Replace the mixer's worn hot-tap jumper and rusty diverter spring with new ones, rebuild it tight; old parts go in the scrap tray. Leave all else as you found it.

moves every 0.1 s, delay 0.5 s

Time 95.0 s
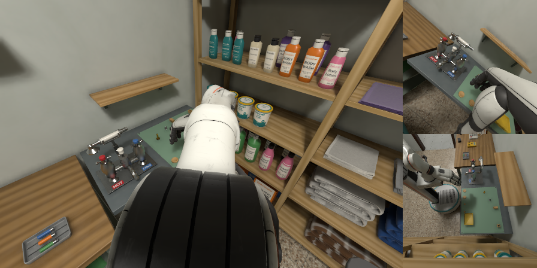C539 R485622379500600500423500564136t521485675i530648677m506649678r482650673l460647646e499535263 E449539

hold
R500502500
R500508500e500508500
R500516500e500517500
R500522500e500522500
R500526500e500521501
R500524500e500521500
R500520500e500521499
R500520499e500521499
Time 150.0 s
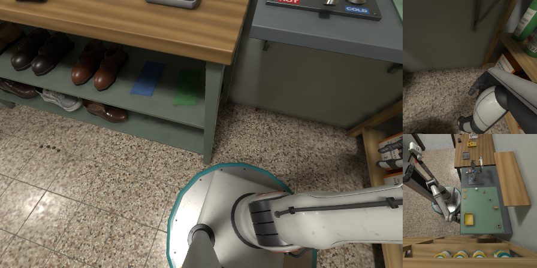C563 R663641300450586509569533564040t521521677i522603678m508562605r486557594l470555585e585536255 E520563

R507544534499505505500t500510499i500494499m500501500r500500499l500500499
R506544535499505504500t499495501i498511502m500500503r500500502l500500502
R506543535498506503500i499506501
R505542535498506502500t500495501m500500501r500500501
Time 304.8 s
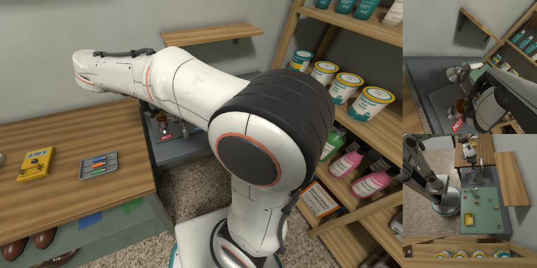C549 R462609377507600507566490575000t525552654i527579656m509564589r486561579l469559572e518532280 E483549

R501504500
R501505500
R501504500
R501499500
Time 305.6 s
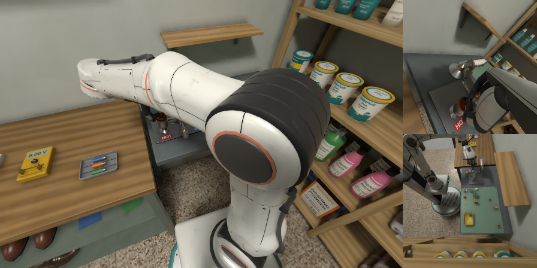C549 R461614377507600507566490575000t525552654i527578656m509564589r486561579l469559572e517532280 E483549

hold
R501500500t501504499i500496498
Rt500501499i500498499
Rt500499500i500501500
Rt500499500
Rt500498500i500502500
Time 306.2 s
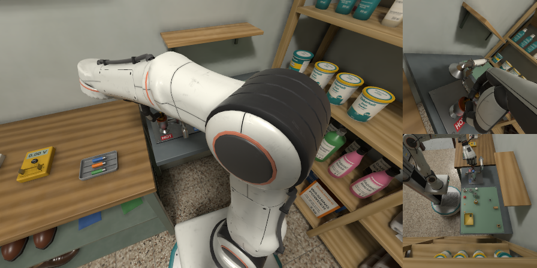C549 R461614377507600507566490575000t524551654i526579656m509564589r486561579l469559572e517532280 E483549

Rt500498500i500502500
Rt500495500i499507500m500499502r500499501l500499501
Rt500495500i499507500m500499507r500496504l501498505
Rm500497511r500497509l500498505
Rt500499501m500498511r500500507l501498508
R501497499t500499501m500500508r500499504
R501491499m500500503r500500503l500500504
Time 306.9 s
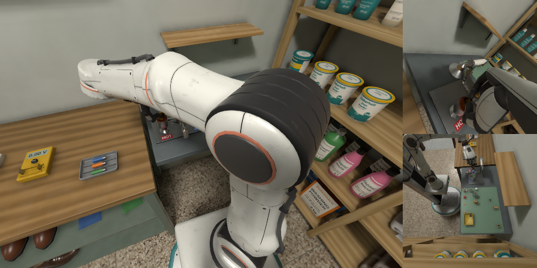C549 R461614377507600507566490575003t524549654i526583656m509564589r486561580l469559572e517532280 E483549

R502484500501499500500m500501503r500500503l501500503
R503479501500495500500r500500503
R505477501500490500500r500500503l501500502
R506481502500486500500m500500501l500500501
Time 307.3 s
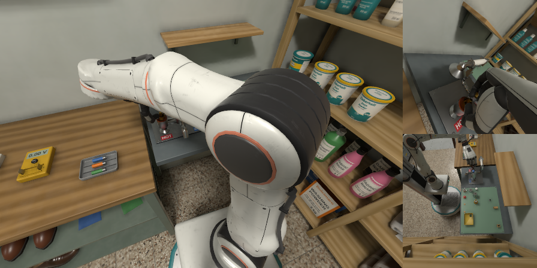C549 R461614377507600507566490575008t524545655i525588656m509561602r486558588l469556581e518532280 E483549

R507487502500483501500r500499502
R508490503500481501500
R508491502500481500500
R507493502500482500500
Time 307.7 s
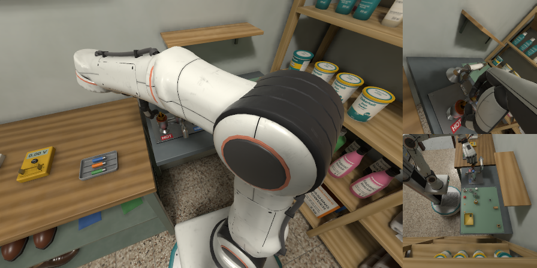C549 R462605377506600508560490579009t524544655i525588656m509562605r486558592l470556584e521531277 E483549

R507493502501482501500
R508494503501482501500
R508495503500481501500
R508495503500481501500
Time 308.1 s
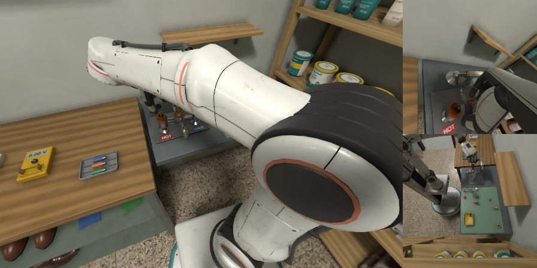C549 R465601378504600508536491593009t524544655i525588656m509562605r486557594l470556584e530531270 E483549

R508495502500481501500
R508496502500482501500
R508497503500482501500
R508497504501482501500
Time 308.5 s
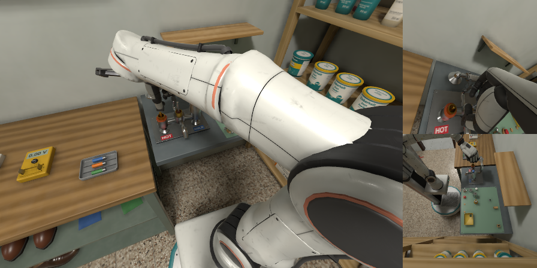C549 R467599380501600509508491599009t524544655i525588656m509562605r486557594l470556584e536531263 E483549

R508497503500482500500
R508498503500482500500
R508499504500482501500
R508500504500481501500
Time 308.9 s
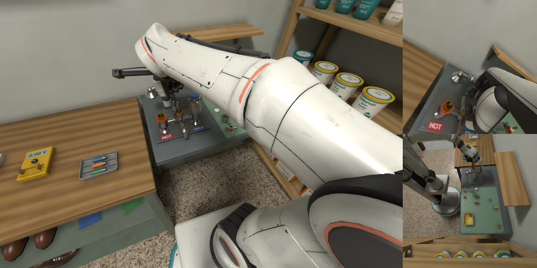C549 R470597381499600508480491598009t524544655i525588656m509562605r486557594l470556584e538532257 E483549

R507500503499481501500
R507501503499482500500
R508502504500482500500
R508505503500481501500
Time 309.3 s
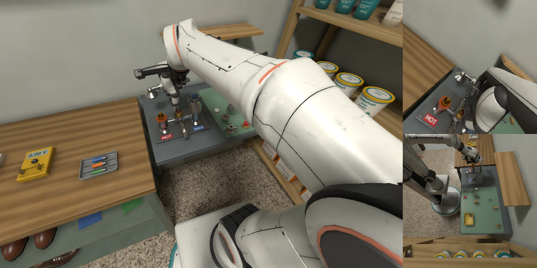C549 R473596382497600508453491588009t524544655i525588656m509562605r486557594l470556584e535532255 E483549

R507509503499482501500
R505519502499488500500
R503528501500494500500
R501530499500498500500
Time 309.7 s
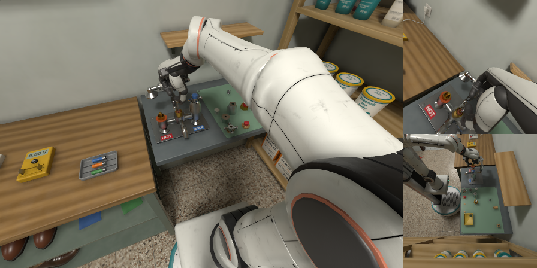C549 R476597384494600507430491571009t524544655i525588656m509562605r486557594l470556584e532531260 E483549

R501527499
R501520499
R501511500500500500500
hold
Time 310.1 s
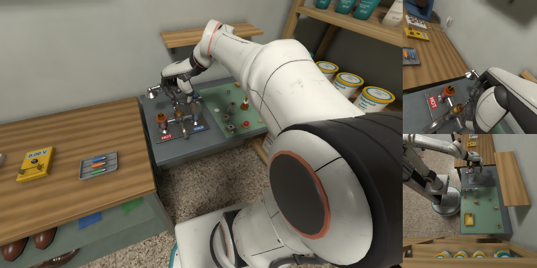C549 R477604384493600506418491557009t524544655i525588656m509562605r486557594l470556584e530531266 E483549

hold
hold
hold
Rt500503500i500497500
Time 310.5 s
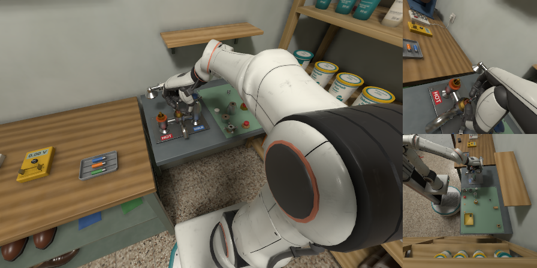C549 R478614384493600505418491556009t524544655i525588656m509562605r486557594l470556584e529531268 E483549

Rt500505500i500495500
Rt500505500
Rt500504500i500495500
Rt500503500i500495500
Rt500503500i501495500
Rt500499499i500499499
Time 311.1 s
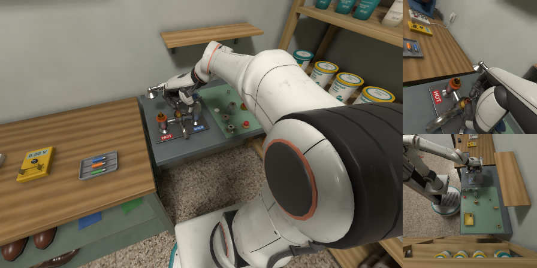C549 R478614385493600505418491556006t524547655i525586657m509562605r486557594l470556584e529531268 E483549

Rt501502498i501497498m500500498r500501498l501500498
Rm500499495r500500496l501501496
Rt501504498i501496498r500500496
Rm500500495r500500496l501501496
